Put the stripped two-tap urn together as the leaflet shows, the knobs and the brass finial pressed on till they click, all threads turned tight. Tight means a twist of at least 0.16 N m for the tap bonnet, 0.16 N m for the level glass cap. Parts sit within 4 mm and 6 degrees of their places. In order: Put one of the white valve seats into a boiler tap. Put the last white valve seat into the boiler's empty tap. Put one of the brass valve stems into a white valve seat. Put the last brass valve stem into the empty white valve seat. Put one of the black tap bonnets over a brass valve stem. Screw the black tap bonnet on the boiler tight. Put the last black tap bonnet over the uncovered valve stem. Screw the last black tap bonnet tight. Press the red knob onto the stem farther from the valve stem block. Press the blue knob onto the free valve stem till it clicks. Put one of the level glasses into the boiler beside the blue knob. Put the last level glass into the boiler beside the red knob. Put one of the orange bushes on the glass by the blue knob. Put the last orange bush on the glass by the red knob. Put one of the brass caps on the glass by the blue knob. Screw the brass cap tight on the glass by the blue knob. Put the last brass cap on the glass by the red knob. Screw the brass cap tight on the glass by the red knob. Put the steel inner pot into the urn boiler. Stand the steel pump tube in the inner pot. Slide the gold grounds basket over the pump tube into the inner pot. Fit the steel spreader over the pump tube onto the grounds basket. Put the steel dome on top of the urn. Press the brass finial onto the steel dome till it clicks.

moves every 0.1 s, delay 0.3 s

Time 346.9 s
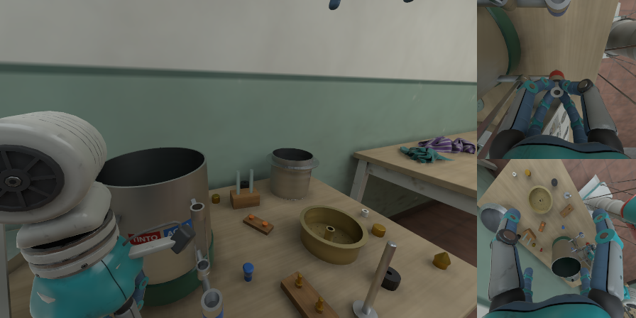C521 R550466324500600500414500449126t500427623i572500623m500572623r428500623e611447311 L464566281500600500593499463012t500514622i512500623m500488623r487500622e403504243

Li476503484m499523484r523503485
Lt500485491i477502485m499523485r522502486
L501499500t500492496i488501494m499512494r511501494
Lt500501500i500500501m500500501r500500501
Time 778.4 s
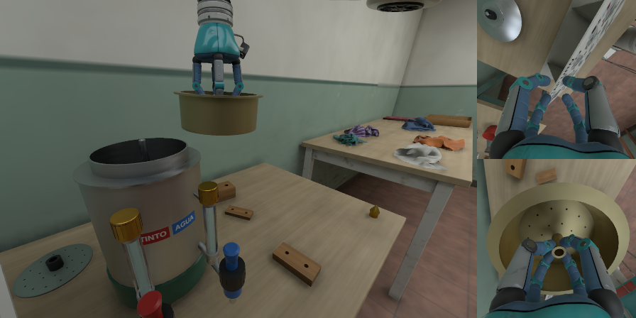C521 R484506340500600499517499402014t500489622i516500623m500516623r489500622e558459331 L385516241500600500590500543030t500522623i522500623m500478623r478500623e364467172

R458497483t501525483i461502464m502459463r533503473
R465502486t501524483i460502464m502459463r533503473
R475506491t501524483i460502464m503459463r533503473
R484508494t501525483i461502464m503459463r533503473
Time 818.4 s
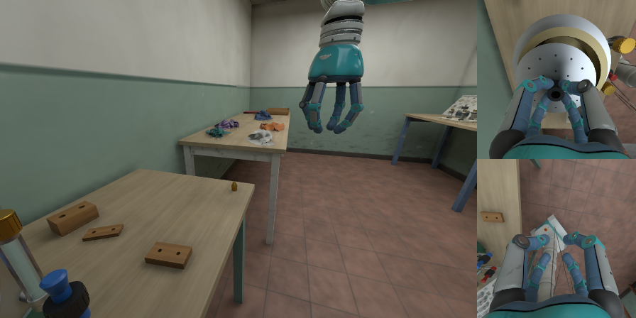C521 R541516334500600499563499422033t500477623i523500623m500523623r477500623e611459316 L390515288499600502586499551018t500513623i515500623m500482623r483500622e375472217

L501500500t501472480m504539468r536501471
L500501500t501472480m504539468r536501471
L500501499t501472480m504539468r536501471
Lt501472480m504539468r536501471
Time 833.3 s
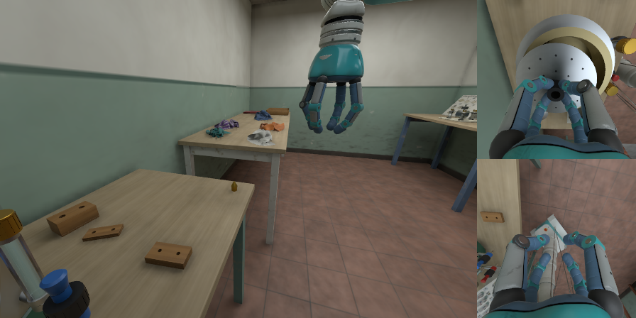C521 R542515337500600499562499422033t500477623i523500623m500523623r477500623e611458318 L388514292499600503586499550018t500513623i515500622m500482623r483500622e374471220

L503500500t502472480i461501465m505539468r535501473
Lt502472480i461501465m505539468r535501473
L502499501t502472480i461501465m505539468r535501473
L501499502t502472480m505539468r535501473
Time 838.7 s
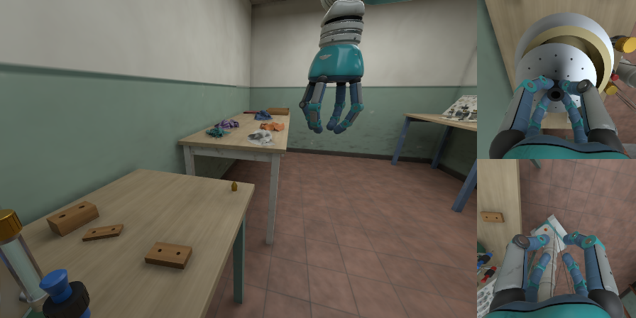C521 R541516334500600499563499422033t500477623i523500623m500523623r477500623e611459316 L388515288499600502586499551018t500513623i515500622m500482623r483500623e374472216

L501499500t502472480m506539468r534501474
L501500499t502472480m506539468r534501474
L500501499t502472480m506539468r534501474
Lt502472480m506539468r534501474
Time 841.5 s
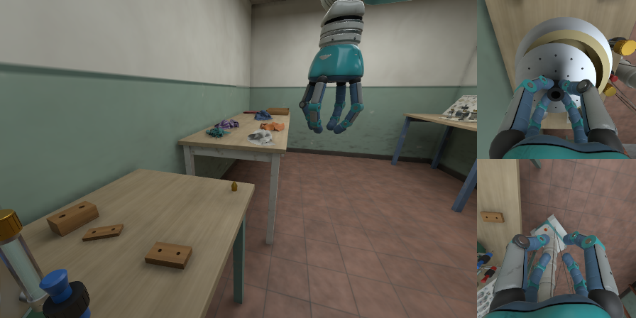C521 R541516334500600499563499422033t500477623i523500623m500523623r477500623e611459316 L389515289499600503586499551018t500513623i515500622m500482623r483500623e375472218

L499500499t502472480i461501465m506539468r534501474
L501499499t502472480m506539468r534501474
L501499498t502472480m506539468r534501474
L501498498t502472480m506539468r534501474
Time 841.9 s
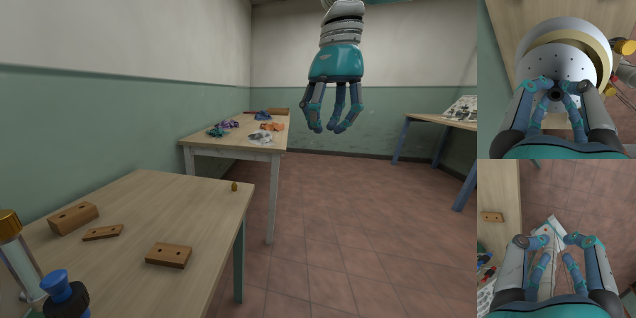C521 R542515337500600499562499422033t500477623i523500623m500523623r477500623e611458318 L389515292499600503586499550018t500513623i515500622m500482623r483500622e374471221

L501497498t502472480m506539468r534501474
L501498498t502472479i461501464m506539468r534501474
L500497498t502472479i461501464m506539468r534501474
L499496498t502472480m506539468r534501474
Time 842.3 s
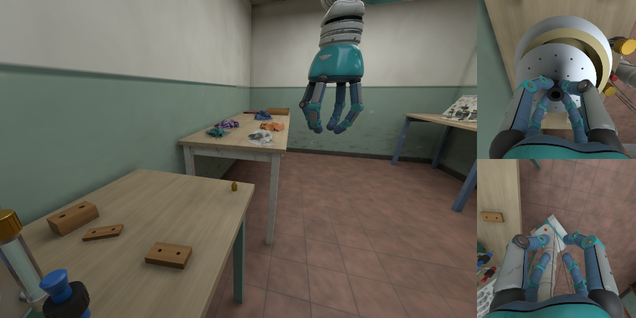C521 R541516334500600499563499422033t500477623i523500623m500523623r477500623e611459316 L389515288499600502586499551018t500513623i515500622m500482623r483500623e375472217

L500497498t502472480m506539468r534501474
L501500499t502472480m506539468r534501474
Lt502472480m506539468r534501474
L500500499t502472480m506539468r534501474
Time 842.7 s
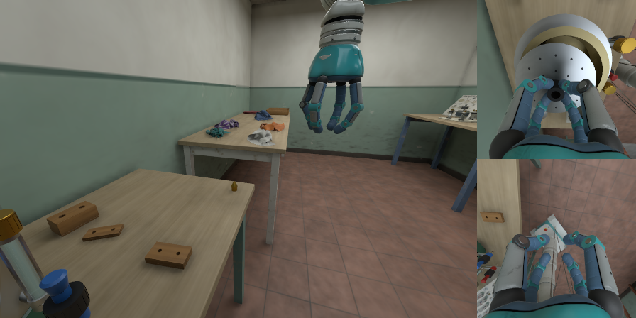C521 R541516334500600499563499422033t500477623i523500623m500523623r477500623e611459316 L389515288499600503586499551018t500513623i515500622m500482623r483500623e375472217

L500500499t502472480m506539468r534501474
L500501499t502472480i461501465m506539468r534501474
L501501500t502472480i461501465m506539468r534501474
Lt502472480i461501465m506539468r534501474
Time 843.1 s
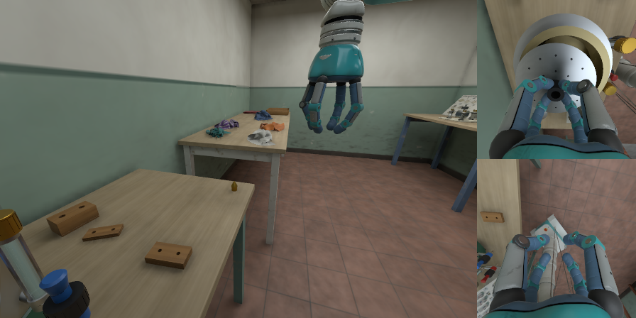C521 R541516334500600499563499422033t500477623i523500623m500523623r477500623e611459316 L389515288499600503586499551018t500513623i515500622m500482623r483500622e375472217

L500500499t502472480m506539468r534501474
L499499498t502472479i461501464m506539468r534501474
Lt502472479i461501464m506539468r534501474
L499498499t502472480i461501465m506539468r534501474
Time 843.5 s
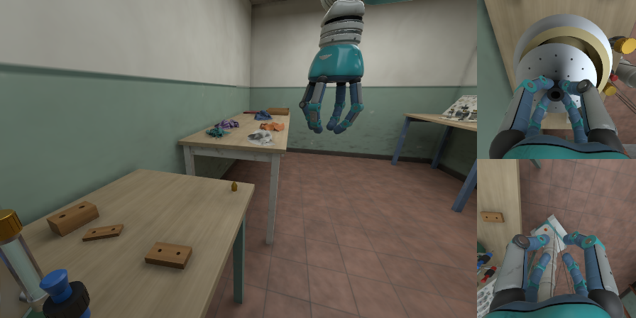C521 R542515337500600499562499422033t500477623i523500623m500523623r477500623e611458318 L389515291499600503586499550018t500513623i515500622m500482623r483500622e374471220

L499497499t502472480i461501465m506539468r534501474
Lt502472480m506539468r534501474
L500497499t502472479i461501464m506539468r534501474
L499496499t502472479i461501464m506539468r534501474
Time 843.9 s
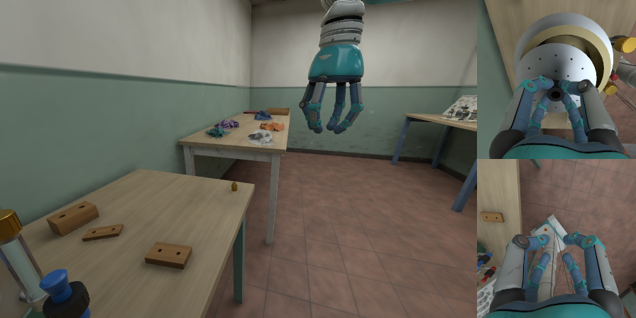C521 R541516334500600499563499422033t500477623i523500623m500523623r477500623e611459316 L388515288499600502586499551018t500513623i515500622m500482623r483500623e374472216

L499498499t502472480m506539468r534501474
Lt502472480i461501465m506539468r534501474
L501500499t502472480i461501465m506539468r534501474
L501500500t502472479i461501464m506539468r534501474
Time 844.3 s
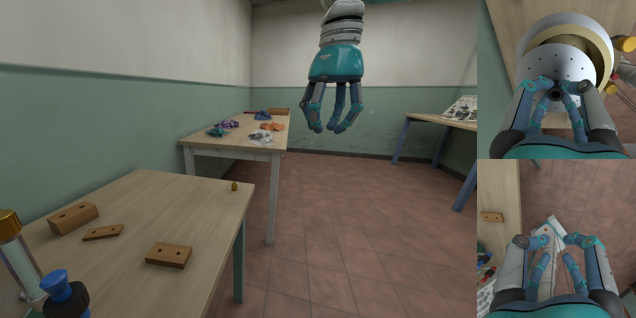C521 R541516334500600499563499422033t500477623i523500623m500523623r477500623e611459316 L388515287499600503586499551018t500513623i515500622m500482623r483500623e374472216

L501501500t502472479i461501464m506539468r534501474
Lt502472480m506539468r534501474
L500501499t502472480i461501465m506539468r534501474
L501501499t502472480i461501465m506539468r534501474
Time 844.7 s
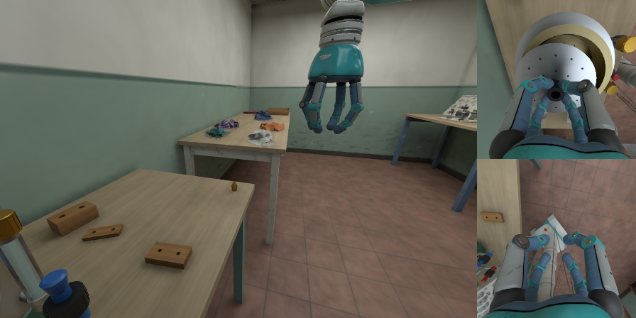C521 R541516334500600499563499422033t500477623i523500623m500523623r477500623e611459316 L388515288499600503586499551018t500513623i515500622m500482623r483500622e374472216

L500499499t502472480i461501465m506539468r534501474
L499499500t502472480i461501465m506539468r534501474
Lt502472480m506539468r534501474
Lt502472479i461501464m506539468r534501474
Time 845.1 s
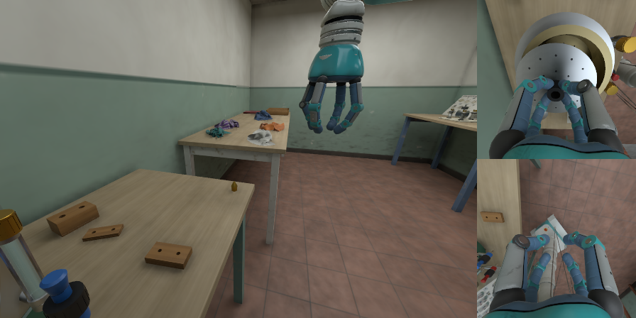C521 R541516334500600499563499422033t500477623i523500623m500523623r477500623e611459316 L388515288499600503586499551018t500513623i515500622m500482623r483500622e374472216

L500500500t502472479i461501464m506539468r534501474
L500501500t502472480m506539468r534501474
Lt502472480i461501465m506539468r534501474
L500499500t502472480i461501465m506539468r534501474
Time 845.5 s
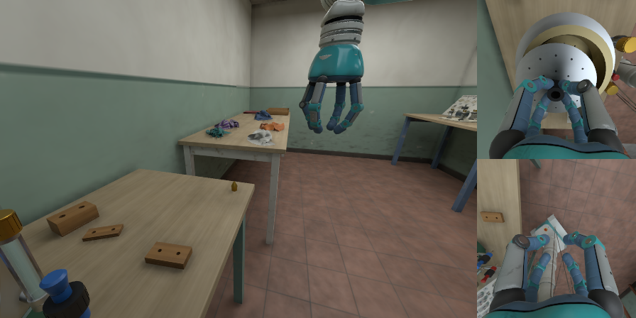C521 R541516334500600499563499422033t500477623i523500623m500523623r477500623e611459316 L388515288499600503586499551018t500513623i515500622m500482623r483500622e374472216

Lt502472480i461501465m506539468r534501474
Lt502472480i461501464m506539468r534501474
L500500499t502472480i461501464m506539468r534501474
Lt502472479i461501464m506539468r534501474
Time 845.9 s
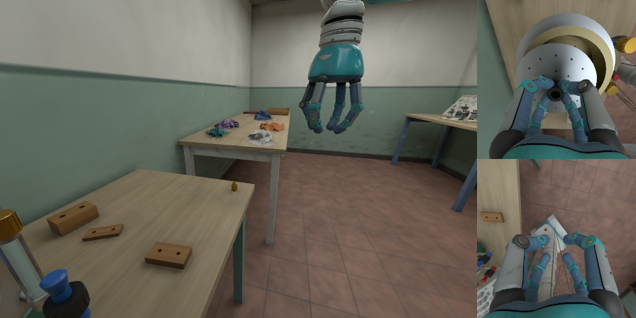C521 R542515337500600499562499422033t500477623i523500623m500523623r477500623e611458318 L388514292499600503586499550018t500513623i515500622m500482623r483500622e374471220

Lt502472480i461501465m506539468r534501474
Lt502472480i461501465m506539468r534501474
L500498501t502472480i461501465m506539468r534501474
L500498502t502472480m506539468
Lt502472479i461501464m506539468r534501474
L501497500t502472479i461501464m506539468r534501474
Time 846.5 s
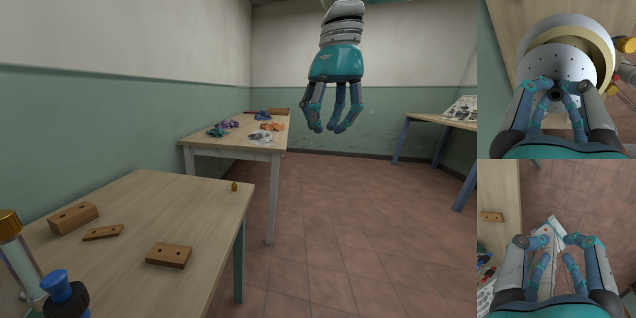C521 R541516334500600499563499422033t500477623i523500623m500523623r477500623e611459316 L388515288499600503586499551018t500513623i515500622m500482623r483500622e375472217

L501498500t502472480m506539468
L501499500t502472480i461501465m506539468r534501474
L501500499t502472480i461501465m506539468r534501474
L501500499t502472480i461501465m506539468
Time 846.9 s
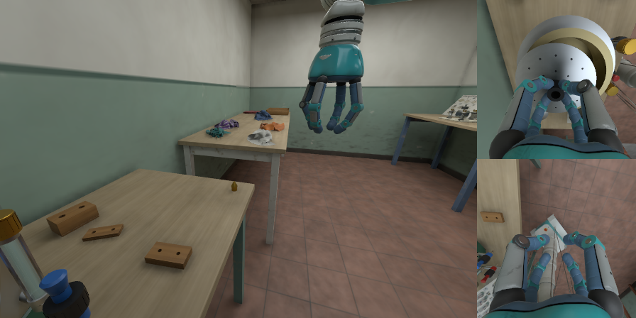C521 R541516334500600499563499422033t500477623i523500623m500523623r477500623e611459316 L388515289499600502586499551018t500513623i515500622m500482623r483500623e375472217

L500501499t502472480i461501465m506539468
L500501498t502472480i461501465m506539468
L501500499t502472480i461501465m506539468
L501498500t502472480i461501465m506539468
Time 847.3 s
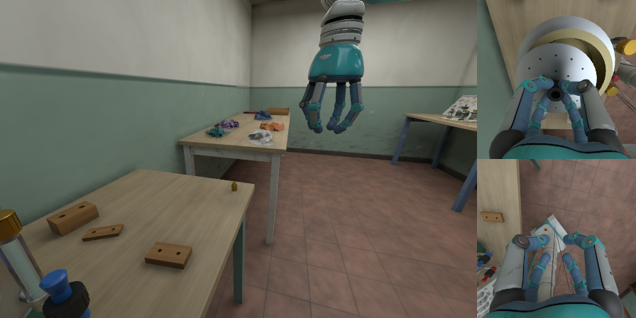C521 R541516334500600499563499422033t500477623i523500623m500523623r477500623e611459316 L388515289499600503586499551018t500513623i515500622m500482623r483500622e375472217

L501499500t502472480i461501465m506539468
L502498500t502472480m506539468
L503497500t502472480i461501465m506539468
Lt502472479i461501464m506539467r534501474
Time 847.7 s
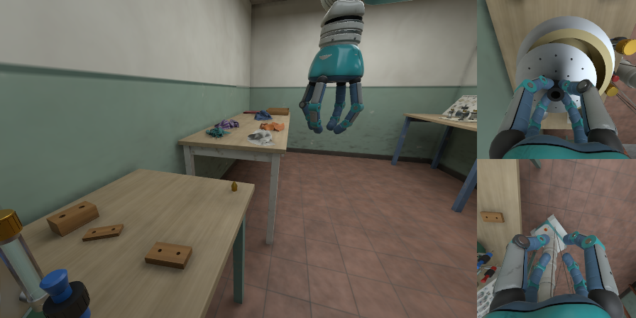C521 R541516334500600499563499422033t500477623i523500623m500523623r477500623e611459316 L388515289499600503586499551018t500513623i515500622m500482623r483500622e375472217

Lt502472479i461501464m506539468r534501474
L501497499t502472480i461501465m506539468
Lt502472480i461501465m506539468
L501499499t502472480i461501465m506539468
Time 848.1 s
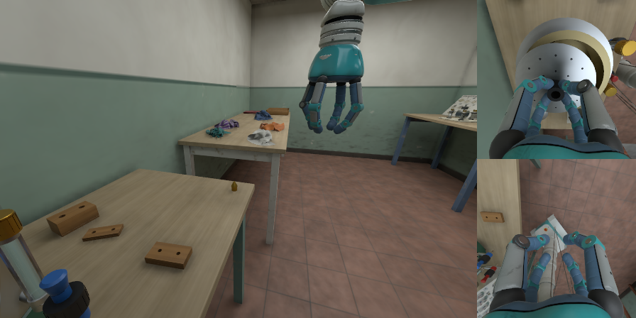C521 R541516334500600499563499422033t500477623i523500623m500523623r477500623e611459316 L389515289499600502586499551018t500513623i515500622m500482623r483500623e375472218

Lt502472480m506539468
L500501499t502472480m506539468
Lt502472480m506539468
L501500499t502472480i461501465m506539468r534501475
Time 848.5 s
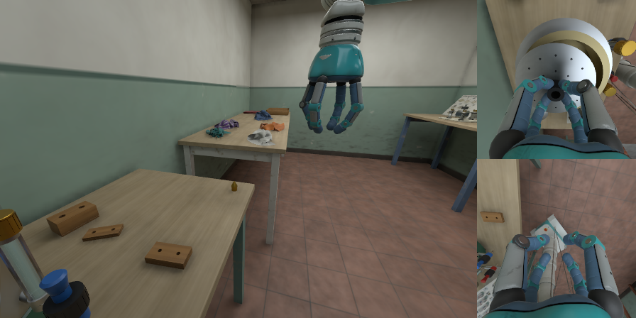C521 R541516334500600499563499422033t500477623i523500623m500523623r477500623e611459316 L389515289499600503586499551018t500513623i515500622m500482623r483500623e375472218

L500501499t502472480i461501465m506539468r534501475
L500500499t502472480i461501465m506539468r534501475
L502499499t502472480i461501465m506539468r534501475
L502499498t502472480i461501465m506539468r534501475
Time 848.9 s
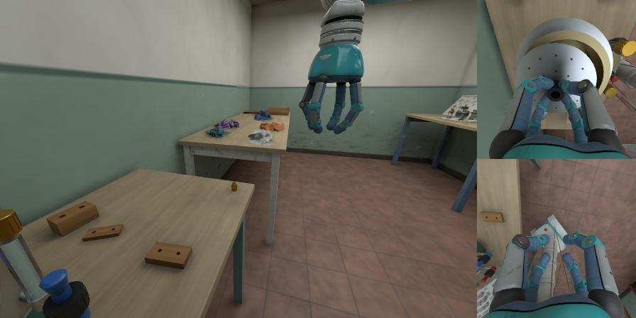C521 R541516334500600499563499422033t500477623i523500623m500523623r477500623e611459316 L389515289499600503586499551018t500513623i515500622m500482623r483500622e375472218

L501498498t502472480i461501465m506539468r534501475
L501497498t502472480i461501465m506539468r534501475
L501498499t502472479i461501464m506539468r534501474
L501497499t502472479i461501464m506539468r534501474
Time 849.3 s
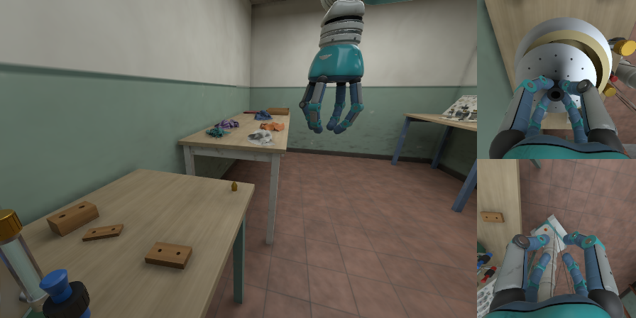C521 R541516334500600499563499422033t500477623i523500623m500523623r477500623e611459316 L389515289499600503586499551018t500513623i515500622m500482623r483500623e375472218

L501497498t502472480i461501465m506539468r534501474
Lt502472480i461501465m506539468r534501474
L500499499t502472480i461501465m506539468r534501474
L500500499t502472479i461501464m506539468r534501474
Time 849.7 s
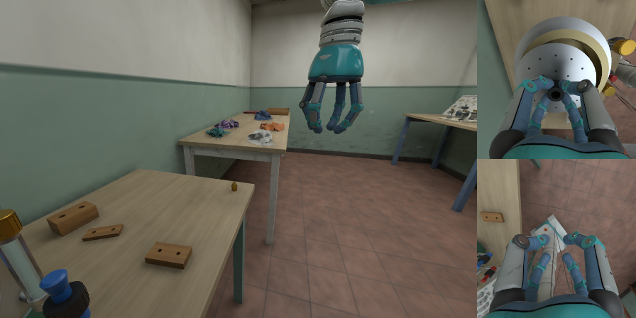C521 R541516334500600499563499422033t500477623i523500623m500523623r477500623e611459316 L389515288499600502586499551018t500513623i515500622m500482623r483500623e375472217

L500501499t502472479i461501464m506539468r534501474
Lt502472480i461501465m506539468r534501474
L500500499t502472480i461501465m506539468r534501474
L501501499t502472480i461501465m506539468r534501474
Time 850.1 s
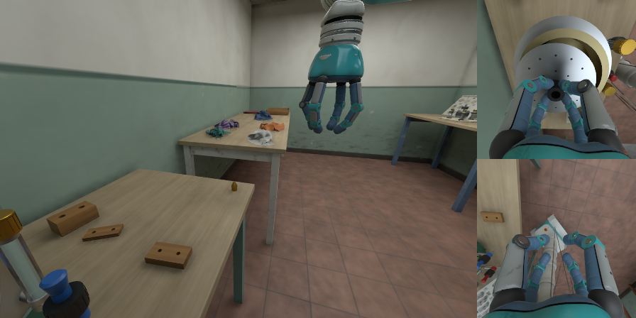C521 R541516334500600499563499422033t500477623i523500623m500523623r477500623e611459316 L389515288499600503586499551018t500513623i515500622m500482623r483500623e375472217

L501500499t502472480i461501465m506539468r534501474
L500499498t502472479i461501465m506539468r534501474
Lt502472479i461501465m506539468r534501474
L500498498t502472480i461501465m506539468r534501474
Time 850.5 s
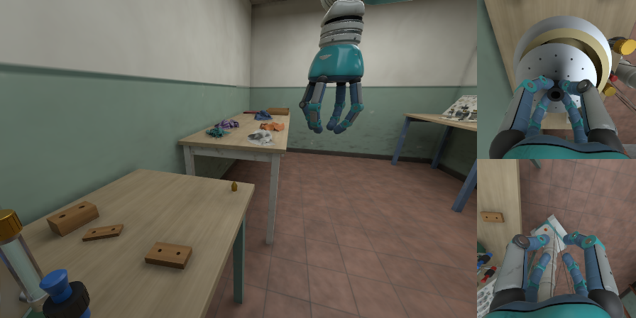C521 R541516334500600499563499422033t500477623i523500623m500523623r477500623e611459316 L389515288499600503586499551018t500513623i515500622m500482623r483500623e375472217

L500497497t502472480i461501465m506539468r534501474
Lt502472480i461501465m506539468r534501474
L500497499t502472479m506539468r534501474
L500496500t502472479m506539468r534501474
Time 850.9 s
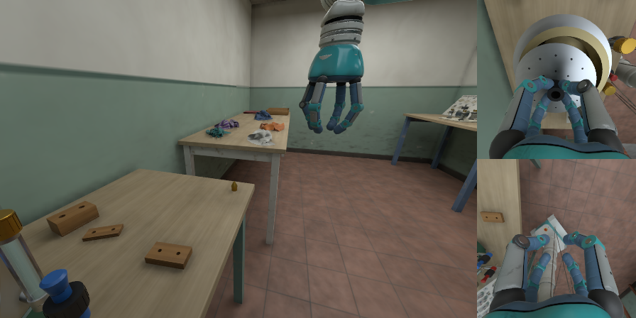C521 R541516334500600499563499422033t500477623i523500623m500523623r477500623e611459316 L389515288499600502586499551018t500513623i515500622m500482623r483500623e375472217

Lt502472480i461501465m506539468r534501474
L500498499t502472480i461501465m506539468r534501474
Lt502472480i461501465m506539468r534501474
Lt502472480i461501465m506539468r534501474
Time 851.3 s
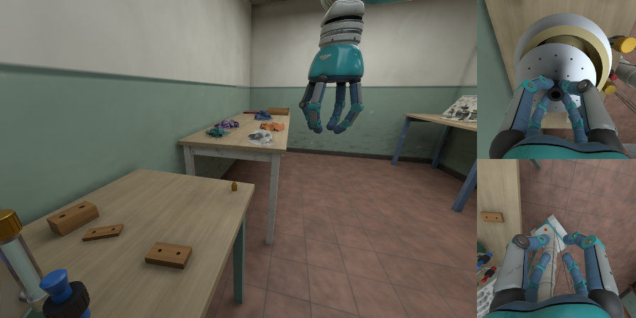C521 R541516334500600499563499422033t500477623i523500623m500523623r477500623e611459316 L389514288499600502586499551018t500513623i515500622m500482623r483500623e375472217

L501497499t502472480i461501465m506539468r534501474
L501492499t502472480i461501465m506539468r534501474
L500489500t502472480i461501465m506539468r534501474
L500489500t502472480i461501465m506539468r534501474
L501492499t502472480i461501465m506539468r534501474
L501495499t502472480i461501465m506539468r534501474
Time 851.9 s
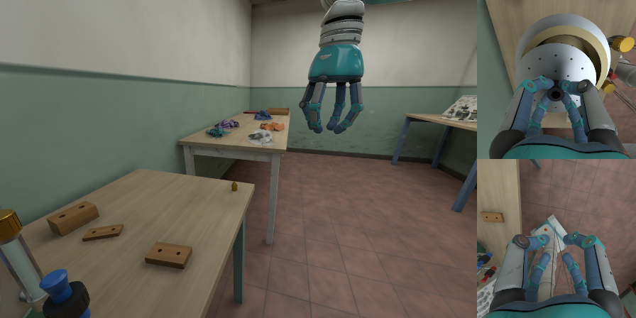C521 R541516334500600499563499422033t500477623i523500623m500523623r477500623e611459316 L389513287499600503586500551018t500513623i515500622m500482623r483500623e375471216

Lt502472480i461501465m506539468r534501474
Lt502472480i461501465m506539468r534501474
Lt502472480i461501465m506539468r534501474
Lt502472480i461501465m506539468r534501474
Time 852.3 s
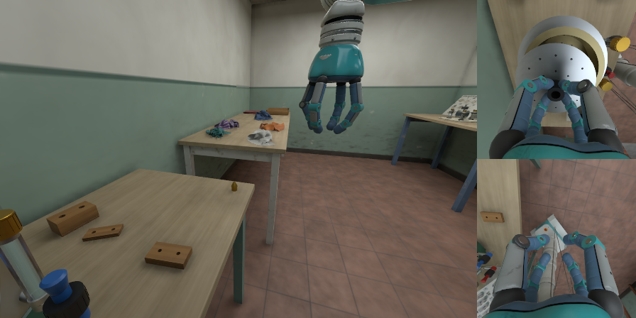C521 R541516334500600499563499422033t500477623i523500623m500523623r477500623e611459316 L389511288499600503586499551018t500513623i515500622m500482623r483500623e375470217

Lt502472480i461501465m506539468r534501474
Lt502472480i461501465m506539468r534501474
Lt502472480i461501465m506539468r534501474
Lt502472480i461501465m506539468r534501474
L503500499t502472480i461501465m506539468r534501474
L505501500t502472480i461501465m506539468r534501474
L505502500500500499500t502472480i461501465m507539468r534501474
L505502499t502472480i461501465m507539468r534501474
L505502499t502472480i461501465m507539468r534501474
L505502500t502472480i461501465m507539468r534501474
L503502500t502472480i461501465m507539468r534501474
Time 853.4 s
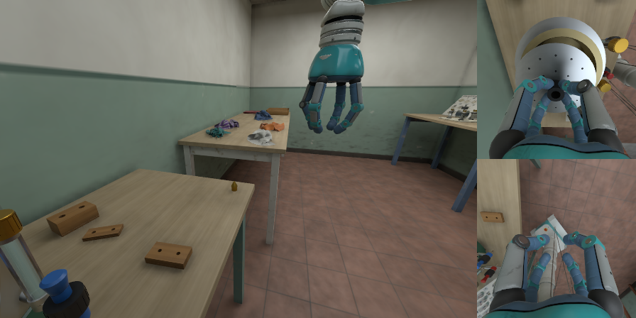C521 R541516334500600499563499422033t500477623i523500623m500523623r477500623e611459316 L390512288500600502586499551018t500513623i515500622m500482623r483500623e375471217

L501503499t502472480i461501465m507539468r534501474
L501503499t502472480i461501465m507539468r534501474
L500503499t502472480i461501465m507539468r534501474
L500502499t502472480i461501465m507539468r534501474
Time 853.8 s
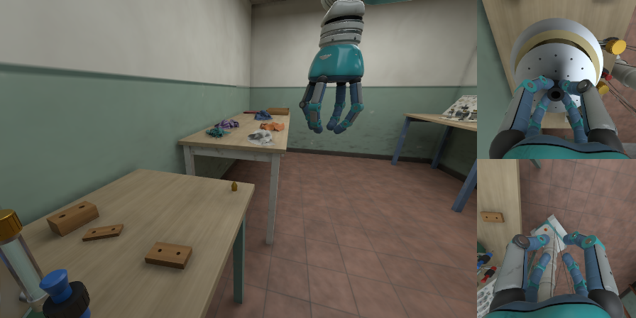C521 R541516334500600499563499422033t500477623i523500623m500523623r477500623e611459316 L392513288500600503586499551018t500513623i515500622m500482623r483500623e375471218

L500502499t502472480i461501465m507539468r534501474
L501501499t502472480i461501465m507539468r534501474
L501501499t502472480i461501465m507539468r534501474
L501502500t502472480i461501465m507539468r534501474
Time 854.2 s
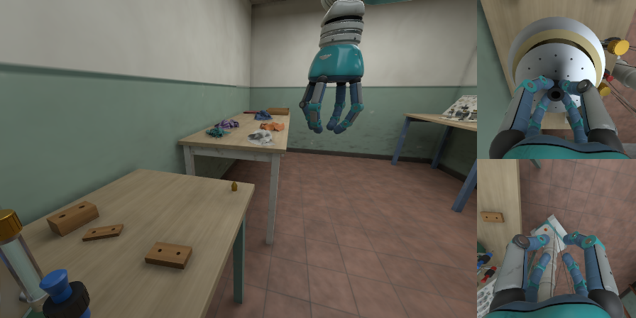C521 R541516334500600499563499422033t500477623i523500623m500523623r477500623e611459316 L392515288500600502586499551018t500513623i515500622m500482623r483500623e375472217

L500504500t502472480i461501465m507539468r534501474
L500504499t502472480i461501465m507539468r534501474
L501504499t502472480i461501465m507539468r534501474
L501504499t502472480i461501465m507539468r534501474
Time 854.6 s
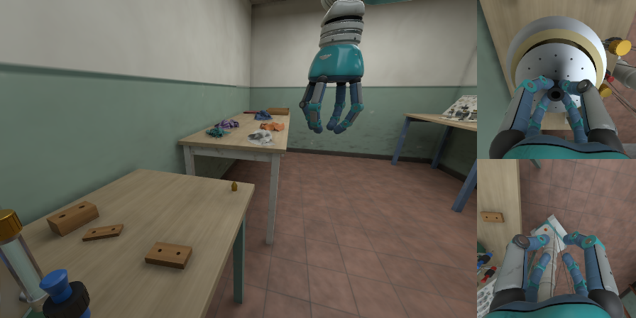C521 R541516334500600499563499422033t500477623i523500623m500523623r477500623e611459316 L392517288500600503586499551018t500513623i515500622m500482623r483500623e375473217

L501504499t502472480i461501465m507539468r534501474
L500504499t502472480i461501465m507539468r534501474
L500504499t502472480i461501465m507539468r534501474
L501504499t502472480i461501465m507539468r534501474
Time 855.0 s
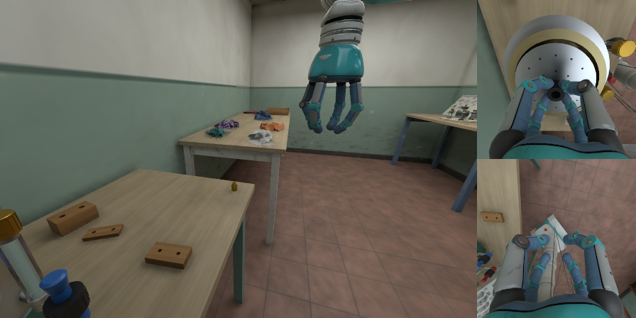C521 R541516334500600499563499422033t500477623i523500623m500523623r477500623e611459316 L392519288500600503586499551018t500513623i515500622m500482623r483500623e375474217

L501504499t502472479i461501465m507539468r534501474
L500503499t502472480i461501465m507539468r534501474
L500502499t502472480i461501465m507539468r534501474
L501502499t502472480i461501465m507539468r534501474
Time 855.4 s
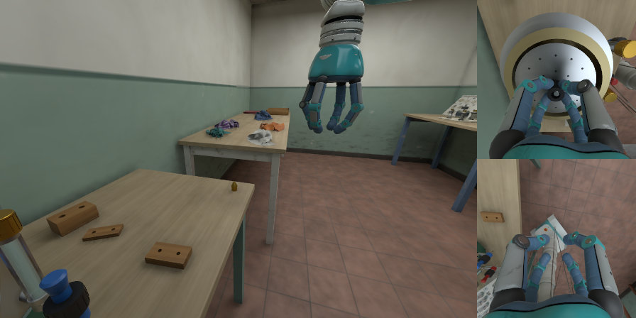C521 R541516334500600499563499422033t500477623i523500623m500523623r477500623e611459316 L392522288500600502586499551018t500513623i515500622m500482623r483500623e375476217

L501502499t502472480i461501465m507539468r534501474
L500498499t502472480i461501466m507539468r534501474
Lt502472480i461501466m507539468r534501474
Lt502472480i461501465m507539468r534501474
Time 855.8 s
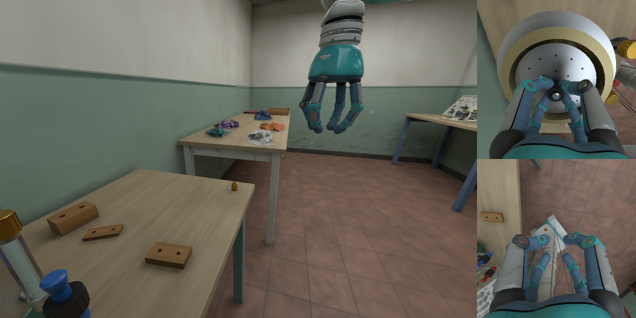C521 R541516334500600499563499422033t500477623i523500623m500523623r477500623e611459316 L392523288500600503586499551018t500513623i515500622m500482623r483500623e375476217

Lt502472479i461501465m507539468r534501474
Lt502472479i461501465m507539468r534501474
Lt502472479i461501465m507539468r534501474
L501499499t502477485i466501474m505535475r529501481
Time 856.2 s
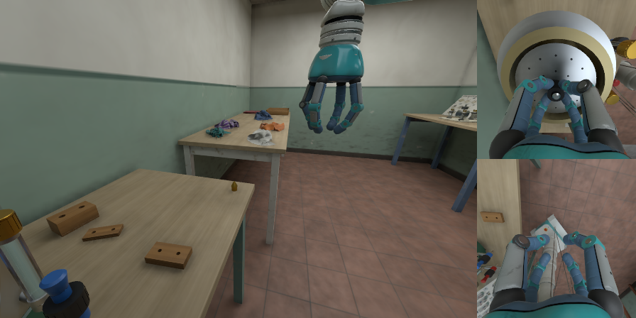C521 R541516334500600499563499422033t500477623i523500623m500523623r477500623e611459316 L392523288500600502586499551018t500513623i515500622m500482623r483500623e375476217

Lt501490495i485500492m503515493r512500494
Lt500501500i501500500m500499500r499500500
Lt500502500i502500500m500498500r498500500
Lt500503500i502500500m500498500r497500500
Lt500503500i503500500m500497500r497500500
Lt500509500i507500500m500493500r493500500
Lm500495500r496500500
Lt500505500m500498500
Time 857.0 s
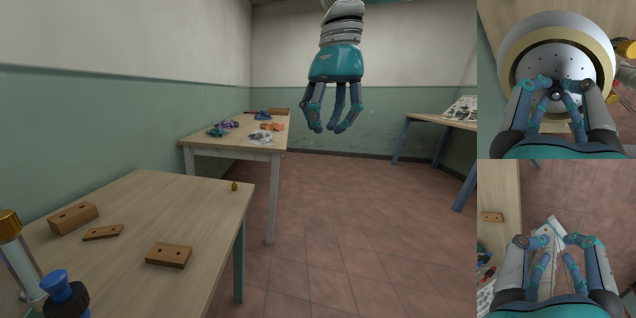C521 R541516334500600499563499422033t500477623i523500623m500523623r477500623e611459316 L392523288500600502586499551025t500517623i518500623m500479623r480500623e375476217

Lm500501500
hold
hold
L500493500t500507500i507500500m500493500r492500500
L500487500t500509500i509500500m500491500r490500500
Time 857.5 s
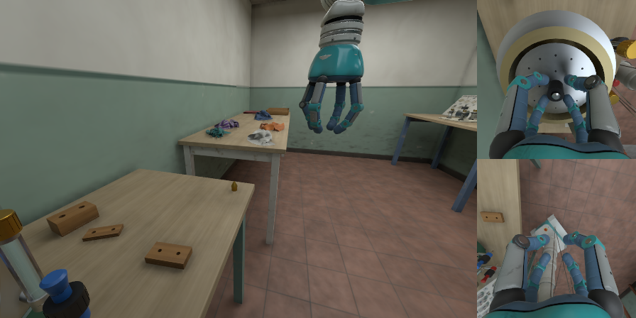C521 R541516334500600499563499422033t500477623i523500623m500523623r477500623e611459316 L392523288500600502586499551037t500525623i525500623m500475623r476500623e375476217

L500480499
L499476497
L495477491
L490482483
